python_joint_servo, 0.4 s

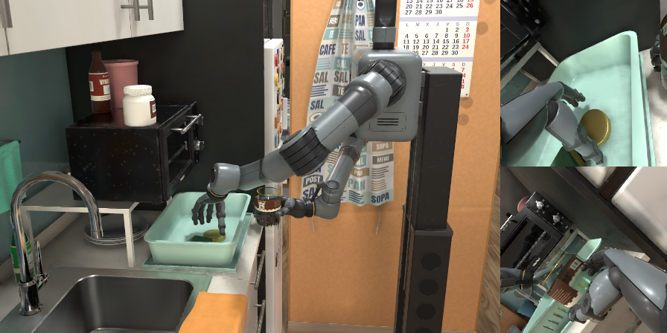R joints 0 34 -72 104 89 58 21, 388 8 73, 61 80 -1, 80 -61 0, 74, tips 15 3 124, 28 92 125, 6 94 125, -17 94 121. L joints 44 52 -77 99 46 -30 20, 552 89 48, 1 0 -100, -65 76 0, 94, tips 17 9 123, 29 -102 125, 6 -102 125, -18 -102 121. Torso joints 860. Camera 252 1530 689, 12 -95 -29, -99 -12 -2
right.servo_j([-0.001, 0.589, -1.261, 1.823, 1.550, 1.013, 0.360])
right.gripper.move(0.074)
right.move_thumb(0.015, 0.003, 0.124)
right.move_index(0.028, 0.092, 0.125)
right.move_middle(0.006, 0.094, 0.125)
right.move_ring(-0.017, 0.094, 0.121)
left.servo_j([0.774, 0.901, -1.348, 1.720, 0.805, -0.529, 0.348])
left.gripper.move(0.094)
left.move_thumb(0.017, 0.009, 0.123)
left.move_index(0.029, -0.102, 0.125)
left.move_middle(0.006, -0.102, 0.125)
left.move_ring(-0.018, -0.102, 0.121)
torso.move(0.860)

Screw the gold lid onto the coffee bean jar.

right.servo_j([-0.001, 0.590, -1.261, 1.825, 1.550, 1.012, 0.359])
right.gripper.move(0.059)
right.move_thumb(0.020, 0.048, 0.117)
right.move_index(0.026, 0.064, 0.123)
right.move_middle(0.006, 0.079, 0.124)
right.move_ring(-0.017, 0.087, 0.121)
left.servo_j([0.760, 0.915, -1.346, 1.735, 0.792, -0.525, 0.354])
left.move_thumb(0.016, 0.009, 0.124)
